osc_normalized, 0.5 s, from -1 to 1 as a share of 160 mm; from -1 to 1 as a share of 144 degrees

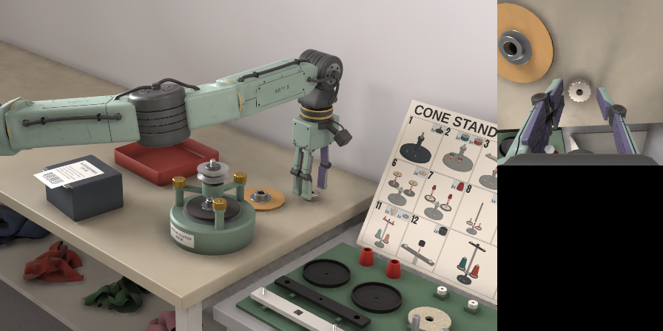R 779 -353 833, 0 0 -100, 100 -6 0, 48. Base. Camera -433 -1293 1571, 67 62 -42, 69 -73 2

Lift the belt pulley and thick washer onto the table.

[-0.043, 0.007, 0.716, -0.001, -0.001, -0.086, -0.20, 0.000, 0.000, 0.000]
